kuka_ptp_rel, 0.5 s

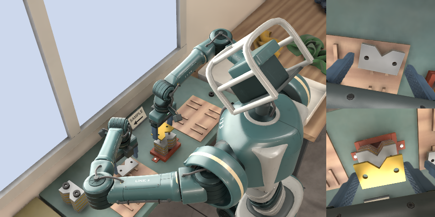R joints 99 17 -102 102 -86 76 -96, 410 0 116, 4 4 -100, -1 100 4, 82. L joints 83 41 -96 100 -97 80 54, 461 172 47, 0 0 -100, -10 -100 0, 95. Torso joints 414. Base. Camera -247 761 1220, 46 -54 -70, -79 -62 -4

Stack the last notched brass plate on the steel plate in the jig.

R: PTP_REL {A1 -0.23, A2 0.40, A3 -1.49, A4 2.64, A5 -2.04, A6 -2.11, A7 2.69}
R: GRIP(72.4)
L: PTP_REL {A1 -1.45, A2 -0.37, A3 -0.78, A4 -0.74, A5 -1.31, A6 -1.56, A7 -0.04}
SET_torso({t1 -2.2})
